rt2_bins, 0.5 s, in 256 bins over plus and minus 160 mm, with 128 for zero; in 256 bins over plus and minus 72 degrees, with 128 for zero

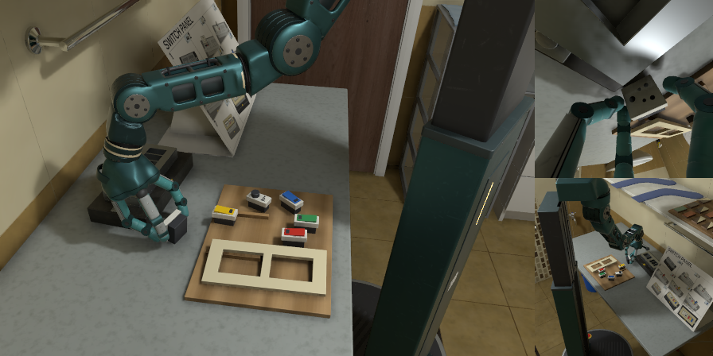R 243 419 29, -41 -10 -90, -65 -66 37, 37, tips 0 -9 153, 55 32 152, -8 4 153. Base. Camera -264 747 572, 51 -63 -59, -77 -64 2

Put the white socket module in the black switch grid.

0 128 128 128 128 128 128 211 128 128 128 114 120 128 128 128 128 128 128 128
